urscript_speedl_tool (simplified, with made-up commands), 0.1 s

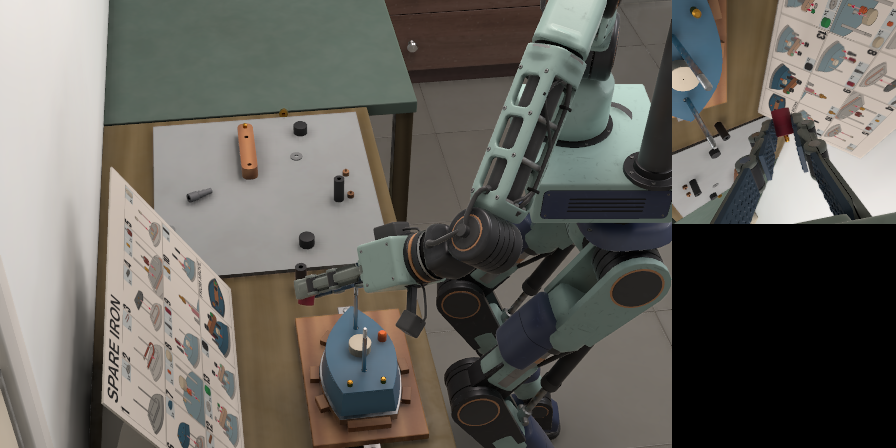R -21 1024 1024, -71 62 35, -68 -47 -55, 20. Base. Camera 1988, 0 66 75, 100 -1 0

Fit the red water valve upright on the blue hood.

speedl(in_tool([0.050, 0.025, -0.106, -0.06, -0.35, -0.70]), a=5)
rq_move(238)
set_base([0.000, 0.000, 0.00])
